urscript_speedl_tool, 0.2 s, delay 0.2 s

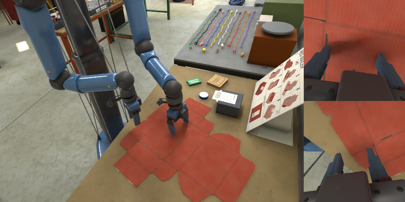R -142 672 621, 3 100 -6, 49 -7 -87, 50. L 73 738 616, 13 99 -11, -69 1 -72, 94. Base. Camera 763, -6 67 74, 100 9 0

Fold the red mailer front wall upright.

speedl(in_tool([0.053, -0.024, 0.101, 0.01, 0.03, -0.38]), a=5) # right
rq_move(120) # right
speedl(in_tool([-0.007, 0.001, 0.022, 0.00, 0.00, 0.00]), a=5) # left
rq_move(0) # left
set_base([0.000, 0.000, 0.00])
